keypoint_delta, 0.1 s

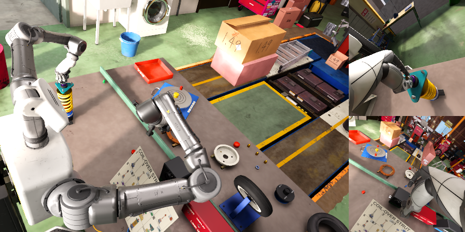R 112 895 831, -6 100 7, 79 0 62, 30, tips 14 19 122, 16 82 123, 7 47 80, -11 43 71. L -432 1063 1272, 0 100 0, 50 0 86, 6, tips 16 -34 133, 17 -64 134, 7 -48 68, -11 -47 60. Base. Camera 2171, 15 68 72, 98 -21 0

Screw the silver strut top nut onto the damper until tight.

R500500500496500498503500503t500500500i499500500m500500499r500500500 L502500500504501501492501498t500501500i500500500m500500500r500501500 B500500500
